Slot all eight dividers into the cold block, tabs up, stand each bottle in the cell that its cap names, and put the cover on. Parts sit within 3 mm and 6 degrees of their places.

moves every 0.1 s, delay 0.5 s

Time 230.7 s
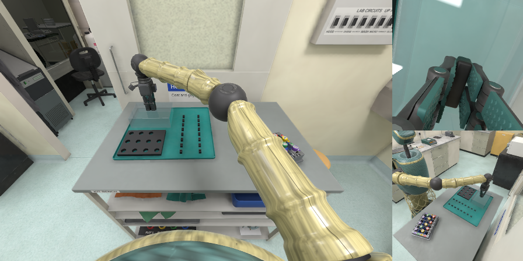C541 R440615428500600500499500600016e527560345 E511542

R528471487501499500500
R540474483500497500500
R546481479499497500500
R548487478499497500500
R549490478499497500500
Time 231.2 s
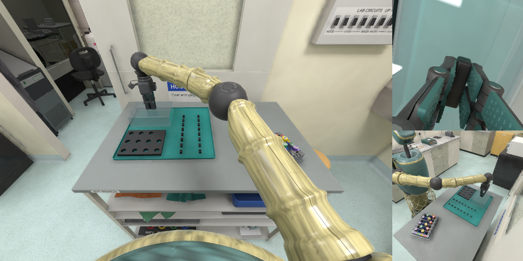C541 R441611427500600500499500600016e531556345 E511542

R550491478499497500500
R550493477499497500500e559497493
R549494477499497500500
R549494477499497500500
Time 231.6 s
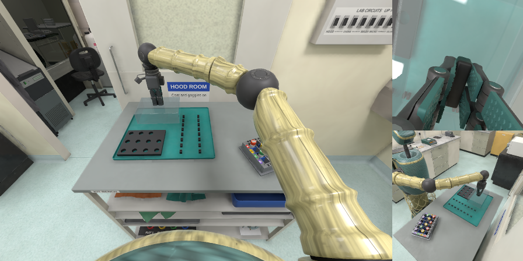C541 R458602419500600501495499600016e558548346 E511542

R549493478499497500500
R550493478499497500500
R550493477499496500500
R549493477499497499500
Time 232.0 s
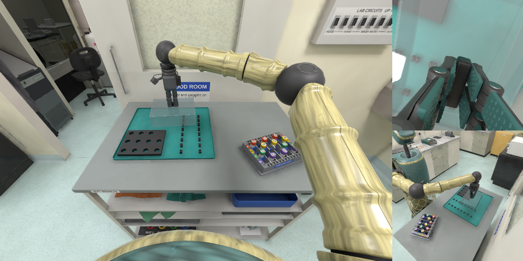C541 R480599409500600501491499600016e584546343 E511542

R548493478499497499500e546501478
R549494478500497500500e547504476
R550494478500497500500
R550493477499497500500
